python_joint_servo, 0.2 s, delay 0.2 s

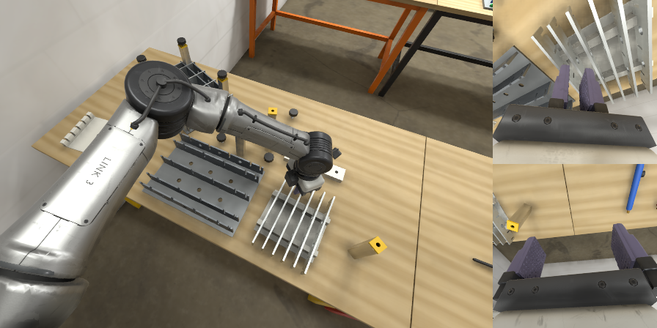R joints -32 127 15 101 119 -64 20, 480 -450 310, 0 0 -100, 0 -100 0, 94. L joints 94 9 -115 88 95 -66 30, 513 -14 135, 0 0 -100, -72 -69 0, 18. Torso joints 372. Base. Head 23 60. Camera 221 26 704, 46 19 -87, 39 -92 0
right.servo_j([-0.560, 2.225, 0.257, 1.771, 2.078, -1.118, 0.350])
right.gripper.move(0.094)
left.servo_j([1.632, 0.166, -2.009, 1.533, 1.657, -1.150, 0.525])
left.gripper.move(0.018)
torso.move(0.372)
base.move(0.000, 0.000, 0.000)
head.move(0.401, 1.051)

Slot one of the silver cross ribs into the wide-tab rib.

left.servo_j([1.597, 0.038, -1.997, 1.483, 1.644, -1.154, 0.915])
